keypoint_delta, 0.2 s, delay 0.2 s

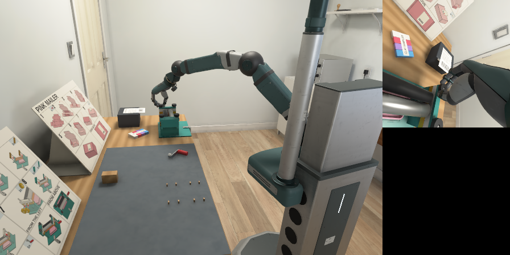R -159 410 1270, 5 96 27, -98 0 20, 16, tips 16 31 123, 24 61 125, 6 63 125. Base. Camera 527, 0 39 92, 100 -1 0

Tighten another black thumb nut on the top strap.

R502496522481508458513508461t503533484i497484494m499481491 B500500500
